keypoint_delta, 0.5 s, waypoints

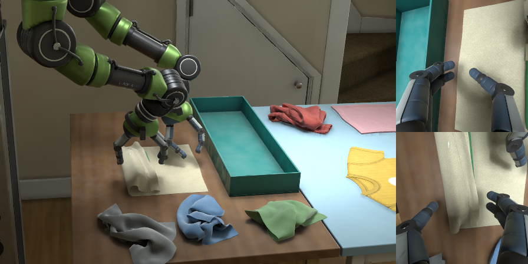R -127 722 1494, -3 96 28, 98 -2 18, 91, tips 0 -55 145, 12 53 147, -12 53 146. L 4 742 1595, 37 84 -40, -93 33 -17, 26, tips 0 22 145, 12 -21 146, -12 -21 146. Base. Camera 788, 1 39 92, 100 -4 0

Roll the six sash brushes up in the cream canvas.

R496531504495497512503495513t500500500i500500500m500500500 L509525497502497491510491492t500500500i500501500m500500500 B500500500
